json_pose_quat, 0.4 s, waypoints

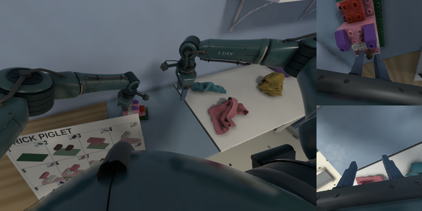R 472 -229 970, 0 1 -100, 99 -14 0, 60. L 555 43 850, 18 27 -95, -83 55 0, 24. Base. Head -15 50. Camera 104 -20 1364, 62 -17 -77, -26 -97 0
{"right": {"position": [0.472, -0.229, 0.970], "rotation": [0.002, -0.755, -0.655, -0.003], "gripper": 0.060}, "left": {"position": [0.555, 0.043, 0.850], "rotation": [0.146, -0.466, 0.869, 0.077], "gripper": 0.024}, "base": [0.000, 0.000, 0.000], "head": [-0.264, 0.873]}

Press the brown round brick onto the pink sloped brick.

{"right": {"rotation": [-0.002, -0.757, -0.654, -0.005]}, "left": {"position": [0.558, 0.064, 0.889], "rotation": [0.072, -0.471, 0.878, 0.038], "gripper": 0.063}, "head": [-0.261, 0.870]}
